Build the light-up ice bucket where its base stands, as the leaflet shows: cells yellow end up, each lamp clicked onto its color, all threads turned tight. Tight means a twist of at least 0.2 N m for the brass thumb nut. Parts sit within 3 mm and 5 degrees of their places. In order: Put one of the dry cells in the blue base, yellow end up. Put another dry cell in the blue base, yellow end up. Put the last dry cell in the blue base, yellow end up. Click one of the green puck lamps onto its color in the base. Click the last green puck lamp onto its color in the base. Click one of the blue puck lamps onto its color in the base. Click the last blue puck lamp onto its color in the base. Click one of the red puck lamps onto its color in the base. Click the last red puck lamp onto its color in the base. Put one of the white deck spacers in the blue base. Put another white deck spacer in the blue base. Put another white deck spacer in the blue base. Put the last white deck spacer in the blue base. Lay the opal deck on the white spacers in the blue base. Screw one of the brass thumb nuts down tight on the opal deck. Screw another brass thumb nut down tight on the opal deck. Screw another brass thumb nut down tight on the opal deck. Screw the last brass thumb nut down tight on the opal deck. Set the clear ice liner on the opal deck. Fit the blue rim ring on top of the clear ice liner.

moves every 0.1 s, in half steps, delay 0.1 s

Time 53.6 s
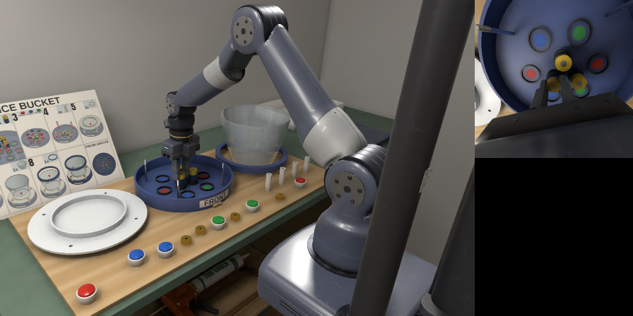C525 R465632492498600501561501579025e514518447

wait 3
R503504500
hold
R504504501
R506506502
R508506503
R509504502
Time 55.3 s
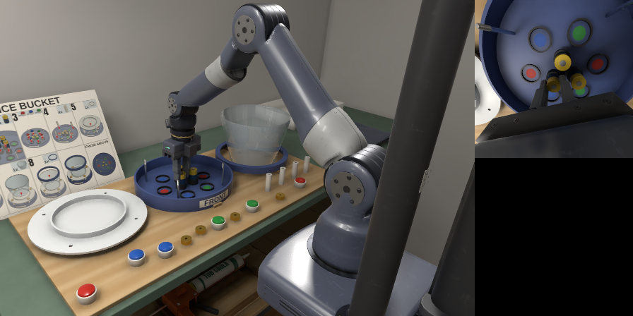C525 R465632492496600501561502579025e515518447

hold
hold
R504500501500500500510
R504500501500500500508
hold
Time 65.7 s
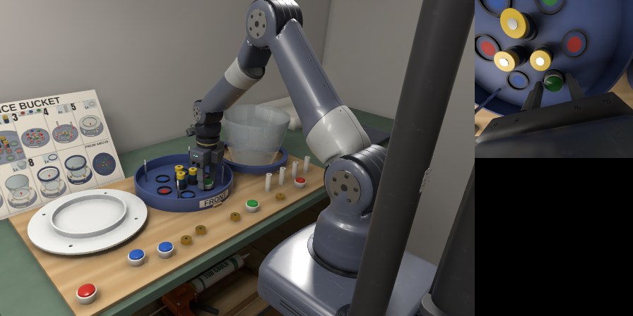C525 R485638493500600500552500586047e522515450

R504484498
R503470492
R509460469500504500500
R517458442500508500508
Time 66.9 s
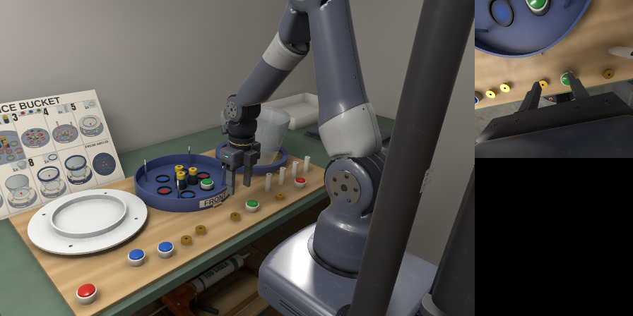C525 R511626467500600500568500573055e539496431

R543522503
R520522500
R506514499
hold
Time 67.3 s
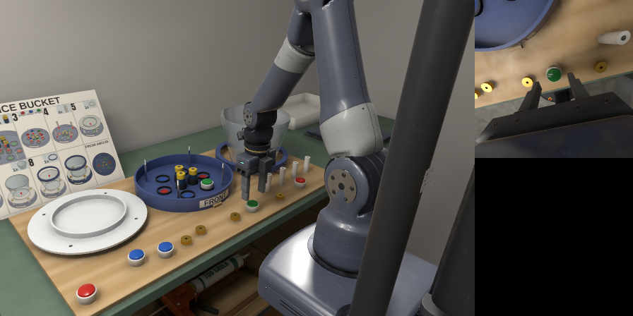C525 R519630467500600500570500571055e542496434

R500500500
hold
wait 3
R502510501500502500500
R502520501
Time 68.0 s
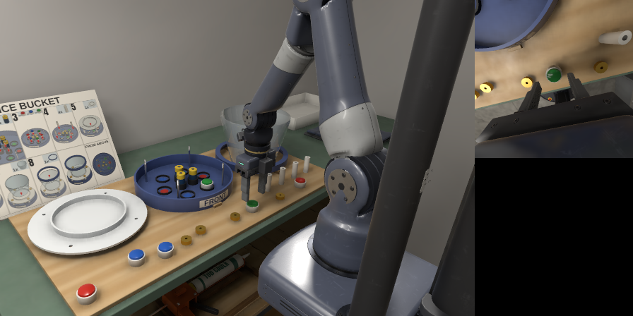C525 R519631468500600500571500571055e541497435

R499532502
R500538500
R500532500
R502520501
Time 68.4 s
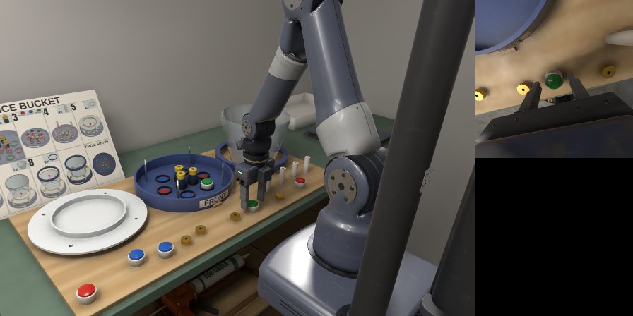C525 R518639468500600500571500570055e537501441

hold
hold
R501500498500502500460
R501500498500502500460
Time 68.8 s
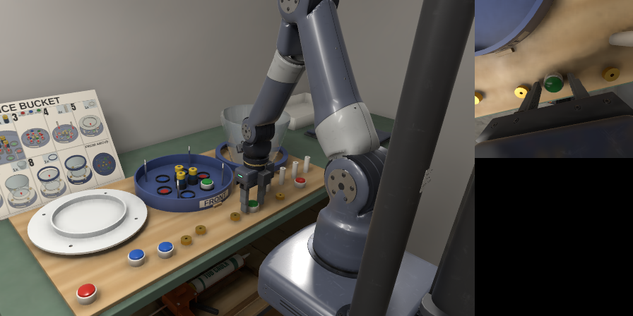C525 R518640468500600500571500570055e536502442

R501500498500500500460
R500498500500500500460
R500498500500500500490
R500500500500500500490
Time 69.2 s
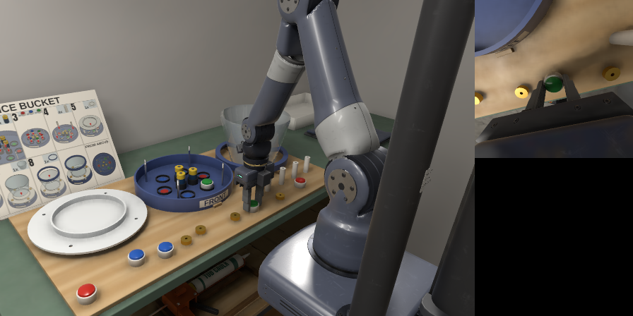C525 R518640468500600500572500570036e536502442

R503500500500500500490
R503500500500500500490
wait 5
R500482500
R496464502
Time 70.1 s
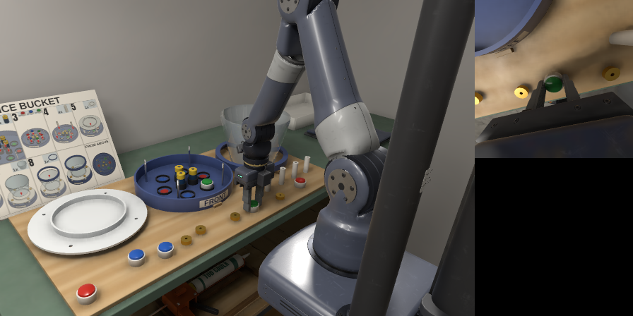C525 R519640468500600500571500570035e536502442

R476444512
R453436524
R432446536
R416464543
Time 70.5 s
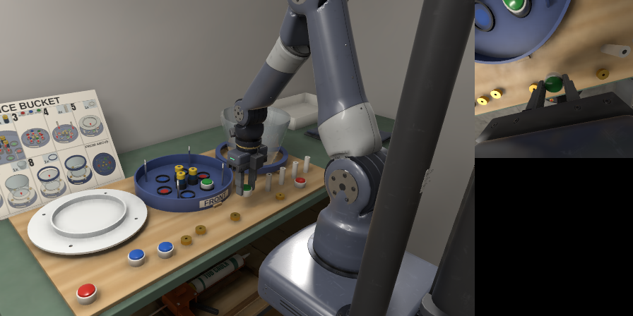C525 R511627472500600500572500570035e539498435

R409478549
R411482553
R415482558
R419482566
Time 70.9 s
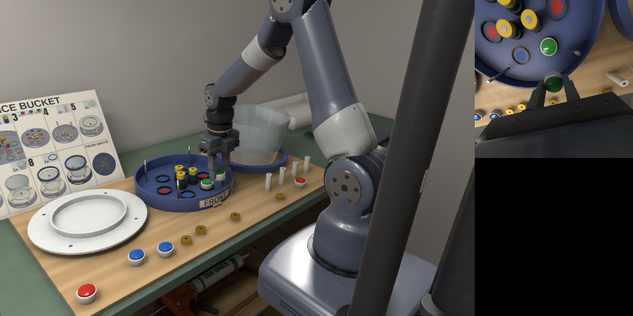C525 R489622485501600500572499570035e529504439

R422482571502498501500
R428482576
R435484581
R439492582
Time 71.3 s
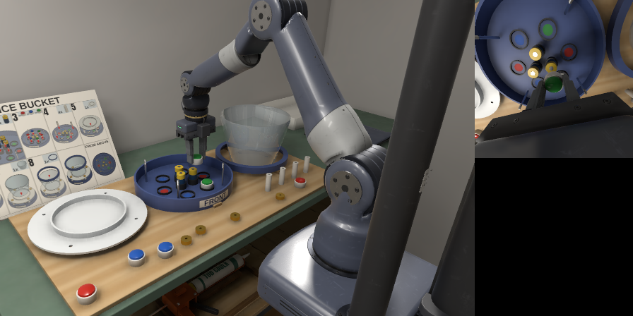C525 R475619499501600500571499570035e523511446

R444514576
R454542563
R471564541
R488572519
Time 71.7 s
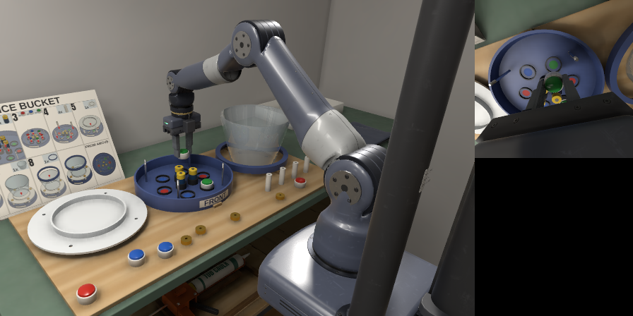C525 R463625515501600500571499570035e515526456

R499554504
R502534501
R501514498
hold
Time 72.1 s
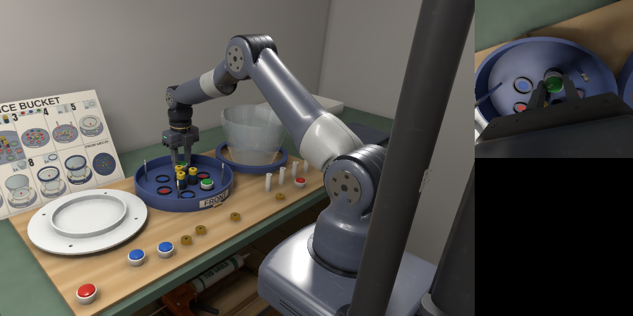C525 R462636516501600501571499570035e511534460

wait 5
R503498500
hold
R502502501497500500500
R502506501
R503508500500500500500
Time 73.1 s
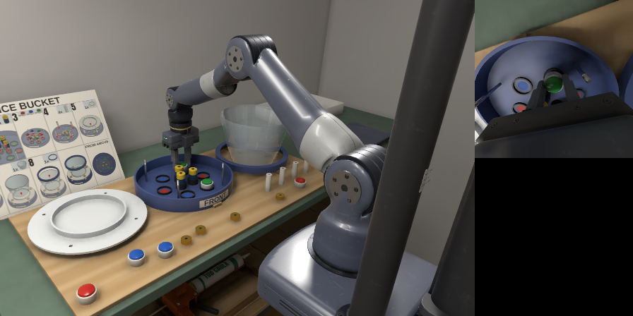C525 R462636516500600499571500570035e511536461

R504508498
R501510498
R501510498
R503512500
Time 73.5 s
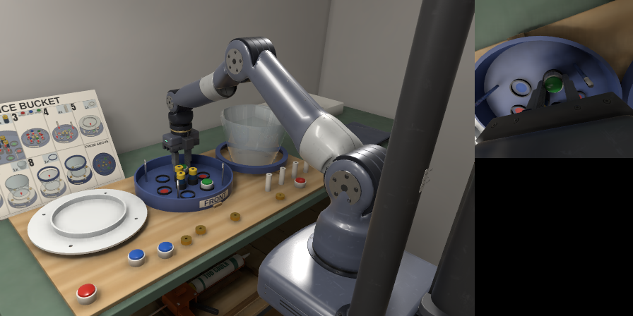C525 R463638516500600500571500570035e511536461

R503518500
R503522500
R503524500
R503520500
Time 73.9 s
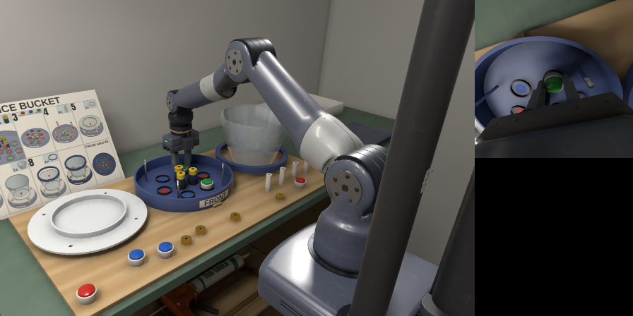C525 R463638516500600500571500570035e511536461

R503514500
R503510500
R503504500
R503500500
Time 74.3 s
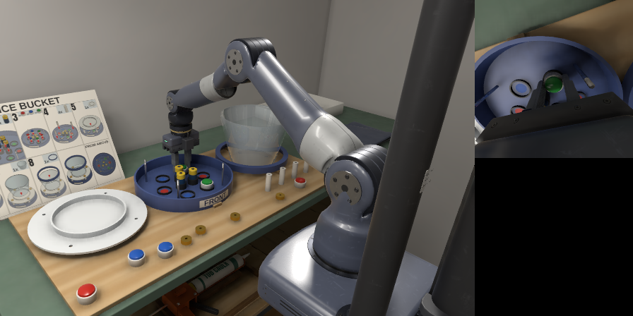C525 R463638516500600500571500570035e511536461

R503494500
R503492500
hold
hold
R503496500500500500512
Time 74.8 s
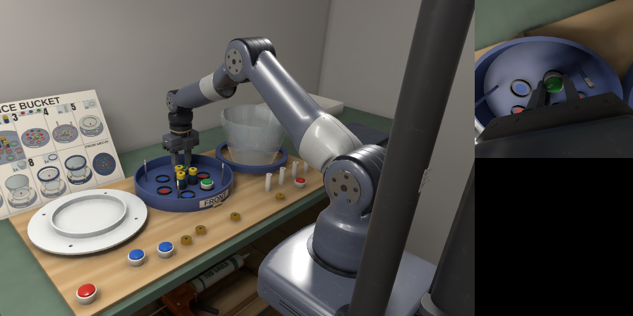C525 R463638516500600500571500570035e511536461

R503498500
hold
R501498498
R501484498
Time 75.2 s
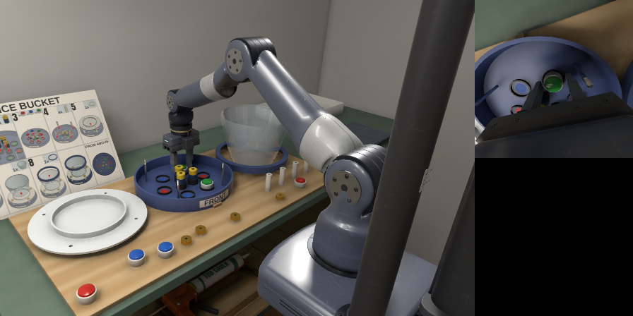C525 R463638516500600500571500570047e511536461

R501462498
R501432493
R502414481500500500508
R504418452
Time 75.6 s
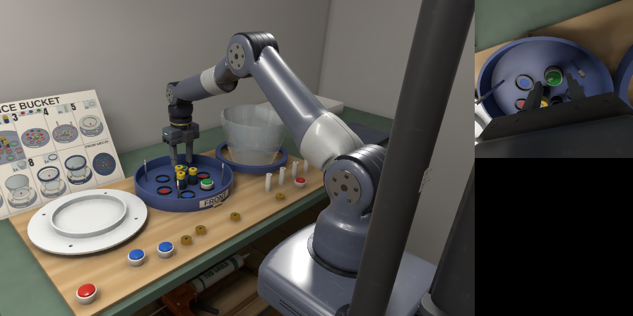C525 R463630516500600500571500570047e513532459

R506434424
R506462404500502500500
R507486394
R507498389498502499500
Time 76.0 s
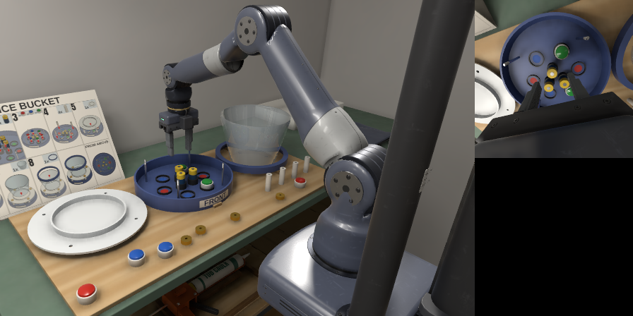C525 R463616501500600500571500570055e517517448

R507498389
R508498392500502500500
R508498392
R507498389499502502500
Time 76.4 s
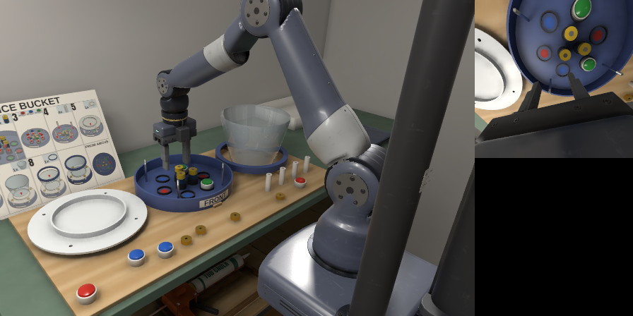C525 R464616477500600501572499569055e519507435

R508498392
R506498391
R506498391498502499500
R507500394
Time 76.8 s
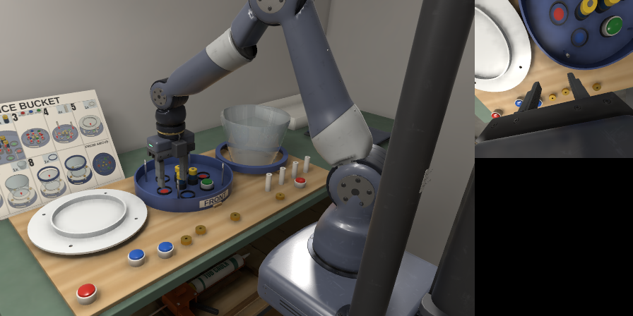C525 R465615452500600501573500568055e522501422

R507502394
R507512394499502502500
R508526402
R505548428
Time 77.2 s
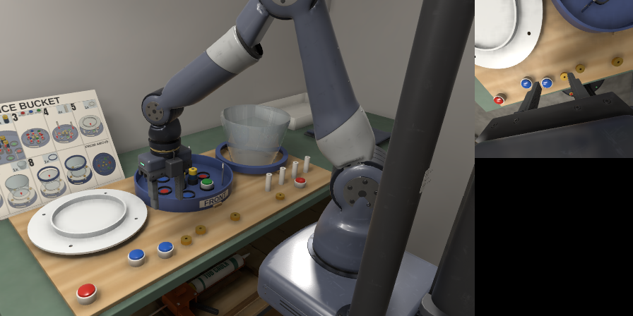C525 R466617429500600501574500567055e524497412

R503562457
R502554481
R502534494
R503516500
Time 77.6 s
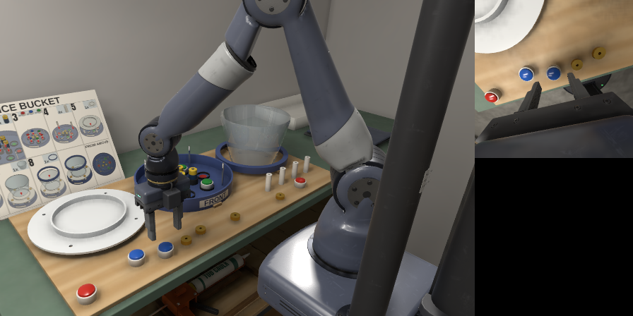C525 R466628417500600500574500567055e517501409

hold
hold
hold
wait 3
R502508501
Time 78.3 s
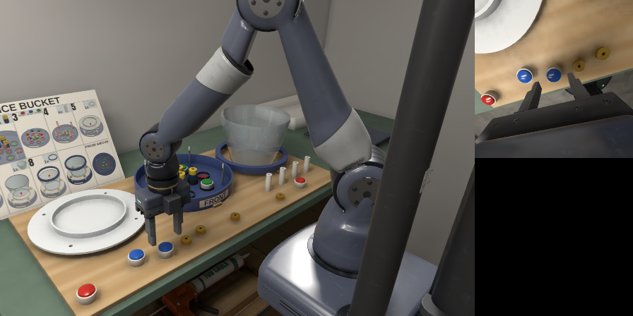C525 R466630417500600500574500567055e515502409

R502520501
R502532501
R502538501
R500532500502502501500
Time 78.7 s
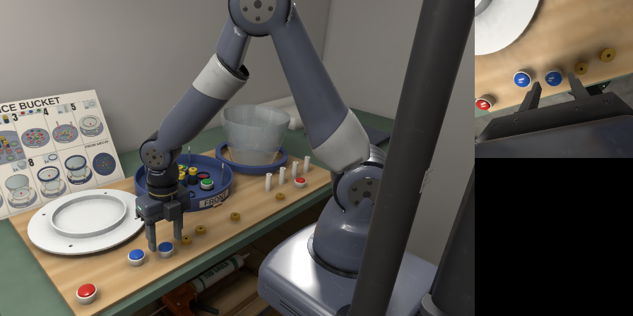C525 R466636417500600500574500567055e512504409

R500520500
R503510500500500500500
hold
hold
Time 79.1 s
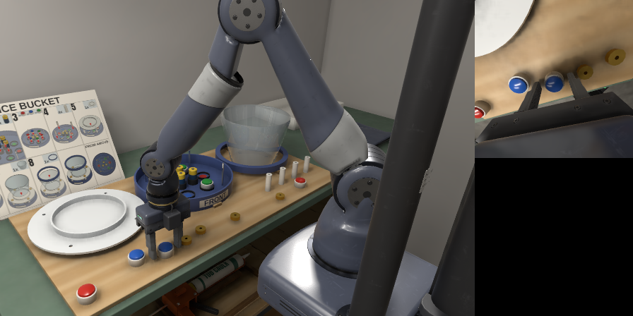C525 R466640417500600500575500567055e508507410

R502498501500500500460
R502498501500500500460
R502498501500500500460
R503498500500500500460
R503498500500500500490
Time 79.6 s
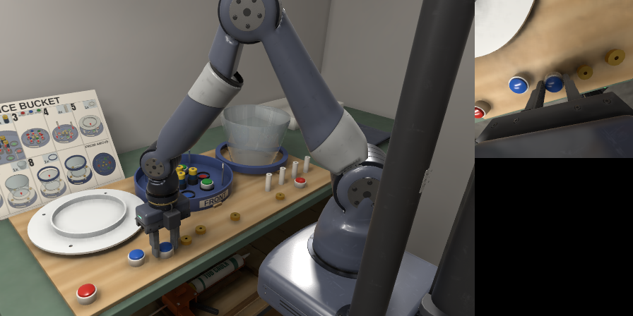C525 R466640417500600500575500567037e508507410

R503500500500500500490
R502500501500500500490
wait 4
R502484501
R502468507
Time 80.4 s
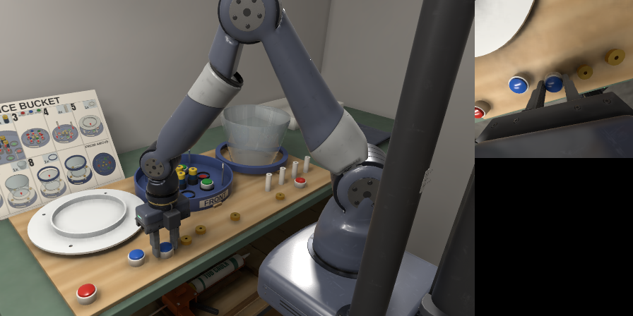C525 R466640417500600500574500567036e508507410

R507452531
R507442556
R508446577
R509456590
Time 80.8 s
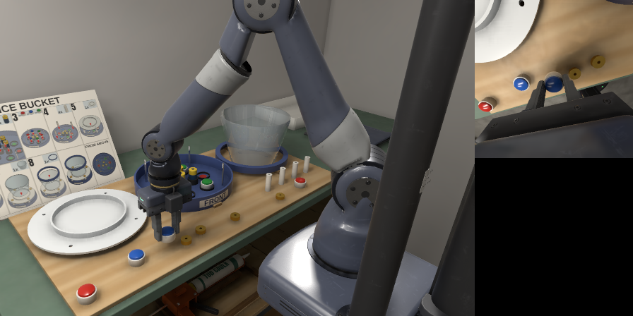C525 R467630424500600500575500567036e515502412

R509462596
R508464597
R508466597
R510466594
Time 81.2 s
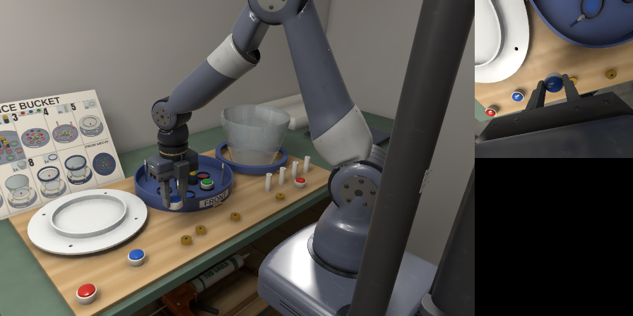C525 R468620447500600500575500567036e522500422

R510466594
R509468596
R507484592
R508504587
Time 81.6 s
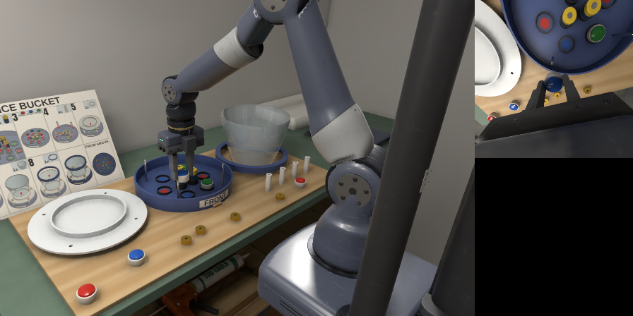C525 R470614465500600500575500567036e524501428

R508540562
R505572536
R501582516
R502572504
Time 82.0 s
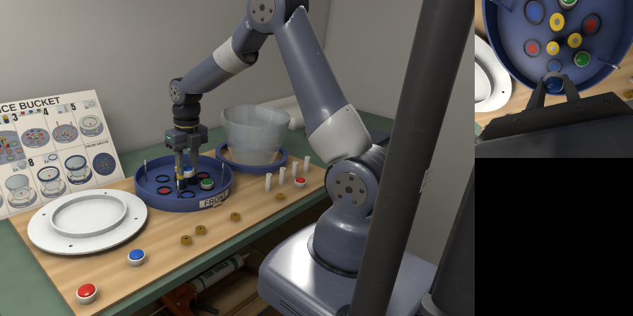C525 R471622480500600500575500567036e520508438

R504552498
R501532498
R501512498
R501502498
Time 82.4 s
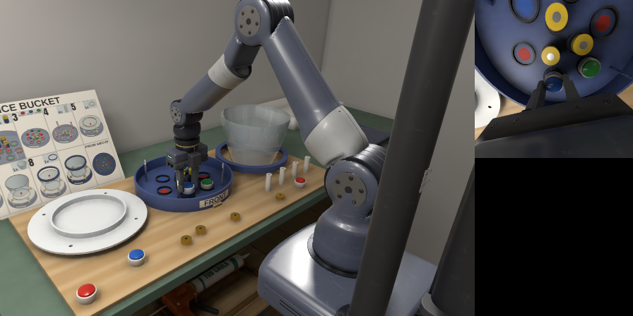C525 R472635480500600501575499567036e516514442

hold
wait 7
R503500500
R503504500
R503508500
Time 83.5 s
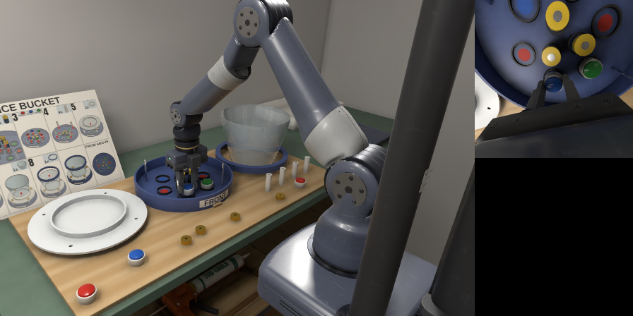C525 R471635480500600501575499567036e515514442

R501510498
R501510498
R501510498
R503510500
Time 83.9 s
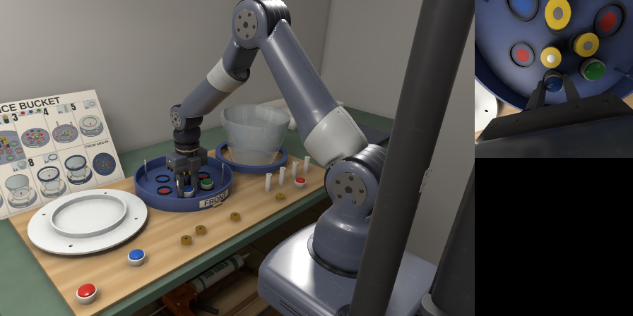C525 R471638480500600501575499567036e514515443

R503516500
R503520500
R503524500
hold
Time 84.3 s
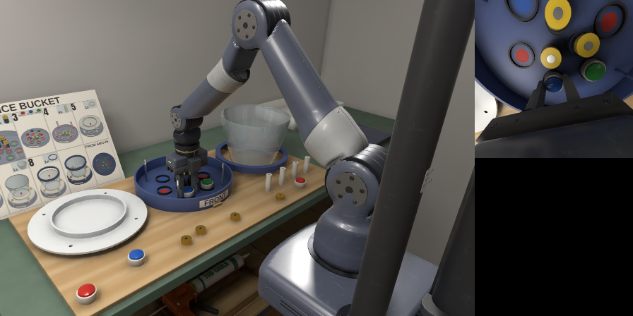C525 R471638480500600501575499567036e514515443

R503518500
R503512500
R503508500
R503502500
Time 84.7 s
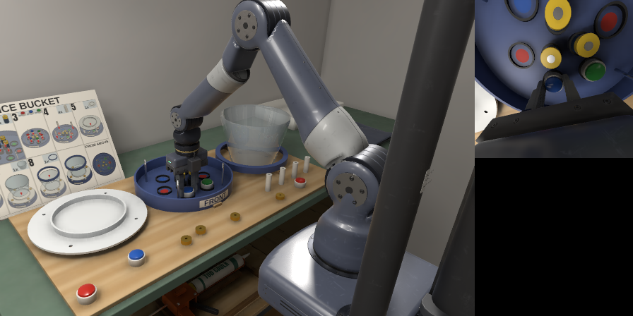C525 R471638480500600501575499567036e514515443

R503498500
R503494500
hold
R503492500
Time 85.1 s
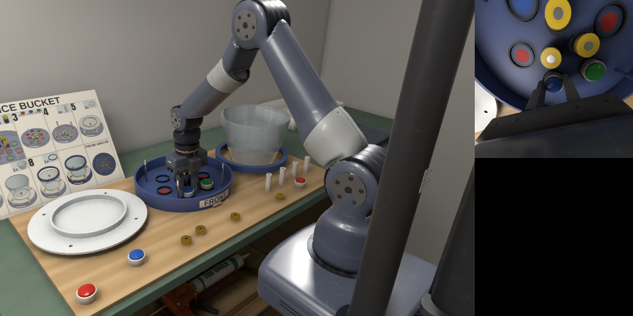C525 R471638480500600501575499567036e514515443

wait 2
R503496500500500500512
R503500500
hold
R501500498
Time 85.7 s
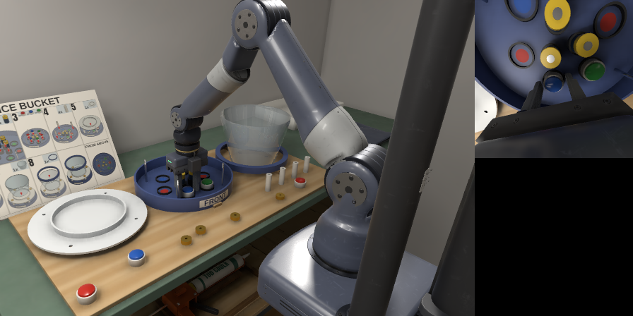C525 R472638480500600501575499567048e515515443

R501484498
R501464498
R503434500
R502412494
